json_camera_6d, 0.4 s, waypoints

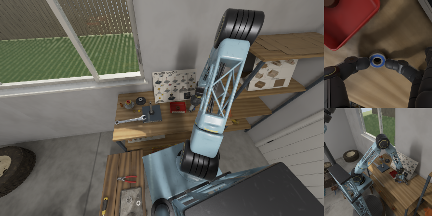R 302 6 1045, 0 60 80, 66 -60 45, 31, tips 0 -29 158, 30 109 168, 0 25 160, -30 110 168. Camera 854, 0 -60 -80
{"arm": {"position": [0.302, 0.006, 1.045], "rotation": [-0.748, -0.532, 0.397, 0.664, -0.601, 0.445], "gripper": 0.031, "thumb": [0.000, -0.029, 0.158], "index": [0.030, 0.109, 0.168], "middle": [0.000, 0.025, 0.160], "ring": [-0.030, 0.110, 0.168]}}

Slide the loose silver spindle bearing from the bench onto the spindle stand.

{"arm": {"position": [0.302, 0.003, 1.040], "rotation": [-0.747, -0.529, 0.402, 0.664, -0.598, 0.449], "gripper": 0.016, "thumb": [0.000, -0.023, 0.156], "index": [0.030, 0.098, 0.175], "middle": [0.000, 0.014, 0.156], "ring": [-0.030, 0.098, 0.175]}}
